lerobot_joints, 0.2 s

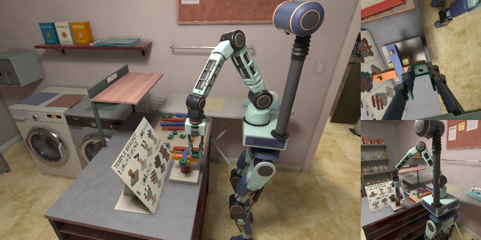R joints -16 27 36 113 -21 47 -29, 334 318 160, 0 0 -100, -100 -5 0, 31. Torso joints 431. Base. Camera 182 1160 844, 22 -84 -50, -97 -24 -3
{"j1.pos": -16.3, "j2.pos": 26.8, "j3.pos": 36.3, "j4.pos": 112.7, "j5.pos": -21.1, "j6.pos": 47.3, "j7.pos": -28.6, "grip.pos": 22, "t1.pos": 430.9, "forward.pos": 0.0, "left.pos": 0.0, "turn_left.pos": 0.0}

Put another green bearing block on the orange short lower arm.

{"j1.pos": -16.3, "j2.pos": 26.8, "j3.pos": 36.3, "j4.pos": 112.7, "j5.pos": -21.1, "j6.pos": 47.3, "j7.pos": -28.6, "grip.pos": 31, "t1.pos": 430.9, "forward.pos": 0.1, "left.pos": 0.0, "turn_left.pos": 0.0}
